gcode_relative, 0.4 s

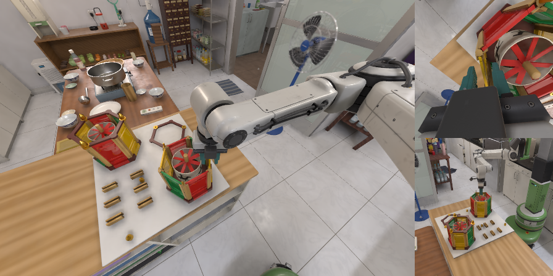R 709 36 999, 1 0 -100, 48 88 0, 32. Base. Camera 508 158 1405, 54 -31 -78, -49 -87 0

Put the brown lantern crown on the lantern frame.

G91 G1 X5.7 Y1.5 Z37.9 A0.1 B0.0 C-0.9 S31.8
